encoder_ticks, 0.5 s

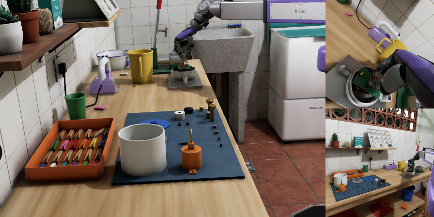R joints 75 89 197 30 -63 -53, 338 -696 133, 3 0 -100, 87 -49 3, 13, tips 15 32 122, 24 61 122, 7 59 123, -8 28 64, -17 31 56. Torso joints 687. Base. Camera 1371 894 513, -47 -82 -32, -86 51 -6
2898,3057,197,2391,1327,1449,13,15,32,122,24,61,122,7,59,123,-8,28,64,-17,31,56,687,0,0,2048

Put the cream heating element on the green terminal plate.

2903,3056,201,2391,1329,1444,0,17,52,114,22,51,120,6,49,118,-8,28,63,-17,31,57,687,0,0,2048
